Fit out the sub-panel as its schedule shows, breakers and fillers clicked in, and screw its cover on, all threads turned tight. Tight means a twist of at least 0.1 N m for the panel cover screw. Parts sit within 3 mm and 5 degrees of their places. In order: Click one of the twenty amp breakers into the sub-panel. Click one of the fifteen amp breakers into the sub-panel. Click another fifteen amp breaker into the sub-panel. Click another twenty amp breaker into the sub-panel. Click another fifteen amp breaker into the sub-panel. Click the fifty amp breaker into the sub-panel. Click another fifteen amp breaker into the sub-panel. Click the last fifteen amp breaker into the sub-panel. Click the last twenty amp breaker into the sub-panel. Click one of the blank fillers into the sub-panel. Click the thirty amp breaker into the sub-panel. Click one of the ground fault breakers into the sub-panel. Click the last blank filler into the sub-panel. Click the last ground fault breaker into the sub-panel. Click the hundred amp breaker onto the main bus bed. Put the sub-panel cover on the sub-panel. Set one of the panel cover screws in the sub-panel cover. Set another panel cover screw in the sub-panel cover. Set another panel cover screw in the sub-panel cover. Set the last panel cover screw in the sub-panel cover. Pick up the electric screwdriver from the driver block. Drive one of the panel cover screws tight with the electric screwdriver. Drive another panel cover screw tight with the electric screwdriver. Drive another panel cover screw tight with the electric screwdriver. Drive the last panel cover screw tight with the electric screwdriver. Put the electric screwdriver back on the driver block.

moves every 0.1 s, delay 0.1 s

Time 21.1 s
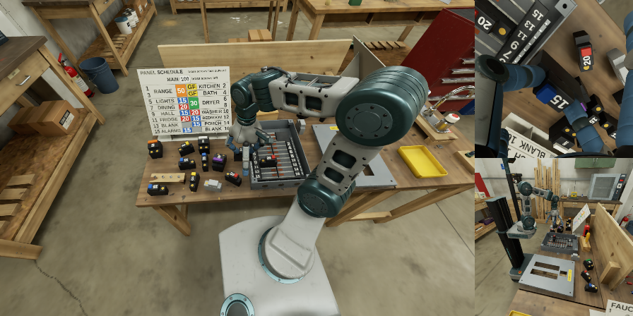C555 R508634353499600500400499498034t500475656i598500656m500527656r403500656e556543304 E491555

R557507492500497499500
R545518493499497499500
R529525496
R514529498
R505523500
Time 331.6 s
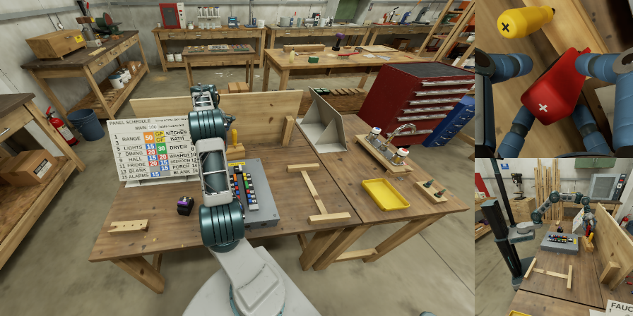C542 R475632448511594533410523463066t500457657i543500657m500543658r458500657e477567356 E462543

R500470500
R500476500
R500486500
hold
hold
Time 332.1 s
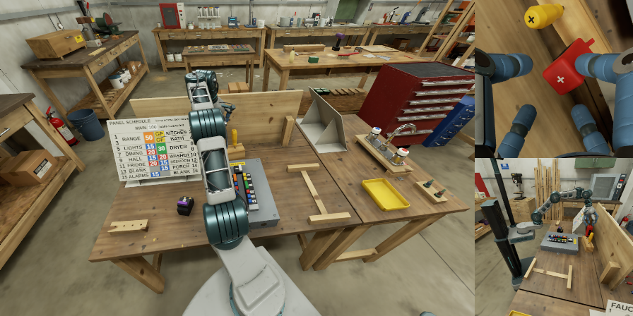C542 R475620448510594533410523463066t500457657i543500657m500543658r458500657e477567357 E462543

hold
hold
R507491496t500488500i512500500m500512500r488500500
R515483490t500483500i517500500m500517500r483500500
R530481482
R540486475i508500500
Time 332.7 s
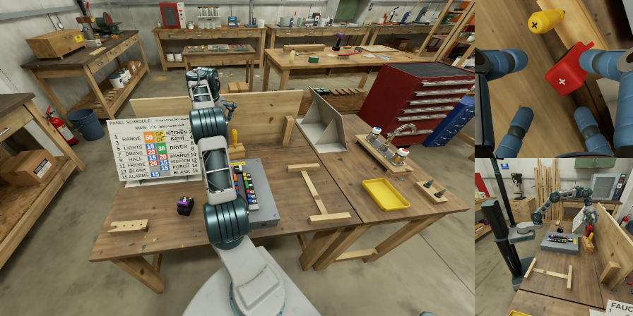C542 R478617446511594533410523463085t500447658i552500658m500552658r449500657e478565356 E462543

R546488471m500503500
R547488470
R548487471e518484470
R548487471e516488473
R547488471e516489475
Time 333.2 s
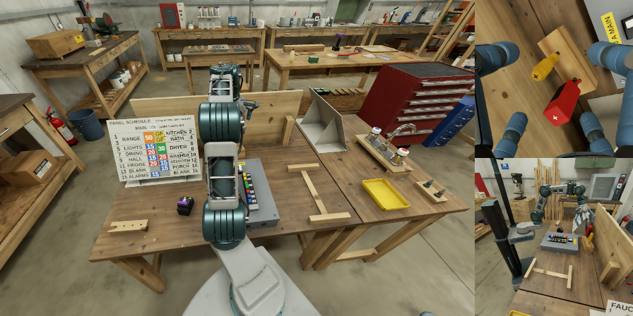C542 R501610432511594533410523463100t500441657i559500657m500559658r441500657e489553339 E462543

R548488471e516491477
R547488472
R543489474
R534491479
R525494485
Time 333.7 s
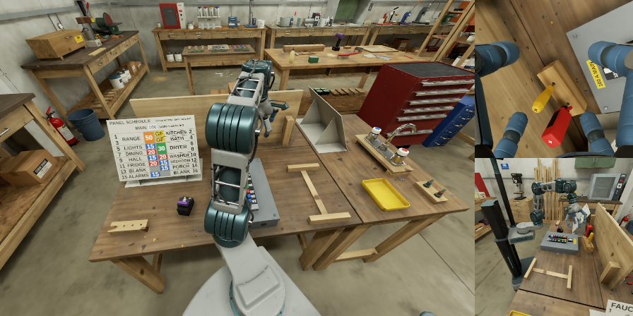C542 R525603417511594533410523463100t500441657i559500657m500559658r441500657e497549327 E462543

R512497492
hold
R500500500
hold
hold
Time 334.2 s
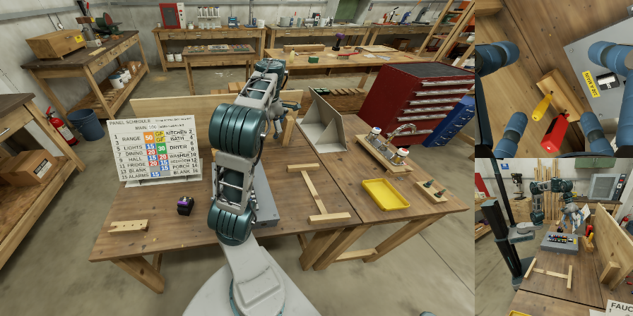C542 R531602413511594533410523463100t500441657i559500657m500559658r441500657e499548324 E462543

hold
hold
hold
hold
hold
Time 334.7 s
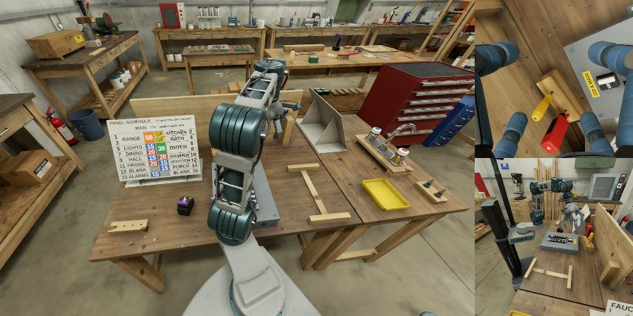C542 R531602413511594533410523463100t500441657i559500657m500559658r441500657e499548324 E462543

hold
hold
hold
hold
hold
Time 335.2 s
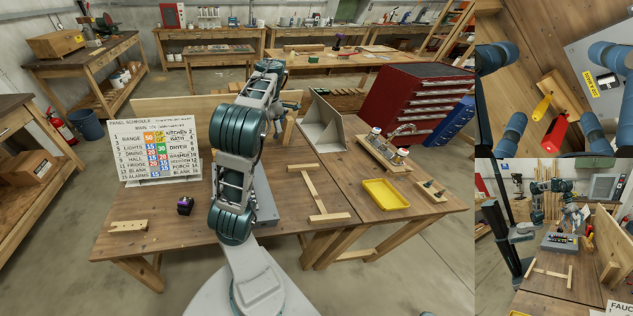C542 R531602413511594533410523463100t500441657i559500657m500559658r441500657e499548324 E462543

done
